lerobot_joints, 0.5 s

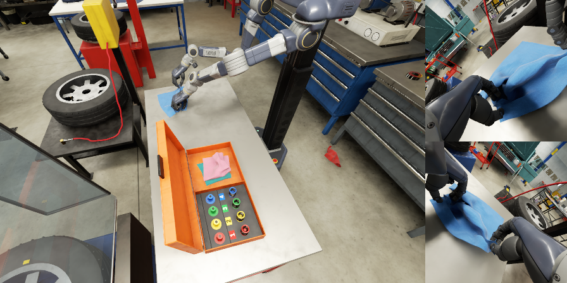R joints -5 25 15 73 7 -60 -21, 597 -207 53, 4 0 -100, 98 17 4, 0, tips 17 43 123, 23 57 125, 7 55 125, -10 43 56, -22 42 51. L joints -3 72 -121 45 52 -34 77, 626 -20 16, 1 -1 -100, -99 13 -2, 24, tips 15 -28 124, 24 -67 125, 6 -67 126, -10 -40 66, -21 -40 59. Torso joints 680. Base. Camera 660 937 817, -15 -62 -77, -97 25 -1
{"right_j1.pos": -5.5, "right_j2.pos": 24.6, "right_j3.pos": 14.6, "right_j4.pos": 73.4, "right_j5.pos": 7.0, "right_j6.pos": -60.2, "right_j7.pos": -21.4, "right_grip.pos": 0, "right_thumb_x.pos": 16.9, "right_thumb_y.pos": 43.1, "right_thumb_z.pos": 123.0, "right_index_x.pos": 23.3, "right_index_y.pos": 56.6, "right_index_z.pos": 125.2, "right_middle_x.pos": 6.6, "right_middle_y.pos": 55.3, "right_middle_z.pos": 124.7, "right_ring_x.pos": -10.1, "right_ring_y.pos": 43.4, "right_ring_z.pos": 55.8, "right_little_x.pos": -21.8, "right_little_y.pos": 41.6, "right_little_z.pos": 51.1, "left_j1.pos": -2.9, "left_j2.pos": 71.7, "left_j3.pos": -121.4, "left_j4.pos": 44.9, "left_j5.pos": 52.1, "left_j6.pos": -34.2, "left_j7.pos": 77.4, "left_grip.pos": 25, "left_thumb_x.pos": 14.9, "left_thumb_y.pos": -28.0, "left_thumb_z.pos": 124.1, "left_index_x.pos": 24.3, "left_index_y.pos": -66.8, "left_index_z.pos": 125.4, "left_middle_x.pos": 6.3, "left_middle_y.pos": -66.6, "left_middle_z.pos": 125.7, "left_ring_x.pos": -9.9, "left_ring_y.pos": -40.2, "left_ring_z.pos": 65.7, "left_little_x.pos": -21.5, "left_little_y.pos": -39.6, "left_little_z.pos": 58.5, "t1.pos": 679.9, "forward.pos": 0.0, "left.pos": 0.0, "turn_left.pos": 0.0}

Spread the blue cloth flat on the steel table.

{"right_j1.pos": -5.5, "right_j2.pos": 24.6, "right_j3.pos": 14.6, "right_j4.pos": 73.5, "right_j5.pos": 7.1, "right_j6.pos": -60.2, "right_j7.pos": -21.4, "right_grip.pos": 0, "right_thumb_x.pos": 18.2, "right_thumb_y.pos": 63.4, "right_thumb_z.pos": 113.7, "right_index_x.pos": 21.0, "right_index_y.pos": 44.6, "right_index_z.pos": 120.3, "right_middle_x.pos": 5.7, "right_middle_y.pos": 44.6, "right_middle_z.pos": 119.4, "right_ring_x.pos": -10.2, "right_ring_y.pos": 43.1, "right_ring_z.pos": 55.6, "right_little_x.pos": -21.1, "right_little_y.pos": 40.7, "right_little_z.pos": 51.8, "left_j1.pos": -3.0, "left_j2.pos": 71.2, "left_j3.pos": -121.5, "left_j4.pos": 44.6, "left_j5.pos": 51.6, "left_j6.pos": -34.0, "left_j7.pos": 77.8, "left_grip.pos": 0, "left_thumb_x.pos": 16.8, "left_thumb_y.pos": -52.8, "left_thumb_z.pos": 116.1, "left_index_x.pos": 22.0, "left_index_y.pos": -53.8, "left_index_z.pos": 121.4, "left_middle_x.pos": 5.3, "left_middle_y.pos": -55.8, "left_middle_z.pos": 120.4, "left_ring_x.pos": -9.9, "left_ring_y.pos": -40.2, "left_ring_z.pos": 60.5, "left_little_x.pos": -20.3, "left_little_y.pos": -40.4, "left_little_z.pos": 55.1, "t1.pos": 679.8, "forward.pos": 0.0, "left.pos": 0.0, "turn_left.pos": 0.0}
